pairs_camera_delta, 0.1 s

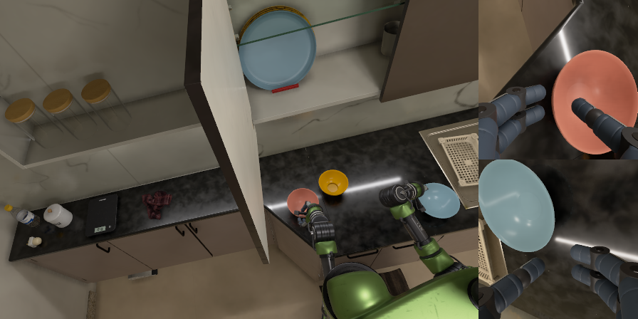R 733 153 1344, 49 24 84, -80 52 31, 26, tips 0 -22 145, 12 21 147, -12 21 147. L 286 249 1434, -19 19 96, 16 -96 23, 26, tips 0 22 146, 12 -21 147, -12 -21 147. Base. Camera 1474, -18 -53 -83

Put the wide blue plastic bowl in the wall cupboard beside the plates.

R: position x=+41 y=+32 z=+28 rotation rx=-4.1 ry=+7.3 rz=+0.4 grip=+1 thumb thumb_x=+0 thumb_y=+0 thumb_z=+0 index index_x=+0 index_y=+1 index_z=+0 middle middle_x=+0 middle_y=+0 middle_z=+0 | L: index index_x=+0 index_y=+0 index_z=+0 middle middle_x=+0 middle_y=+0 middle_z=+0 | base forward=+0 left=+0 turn_left=+0.0
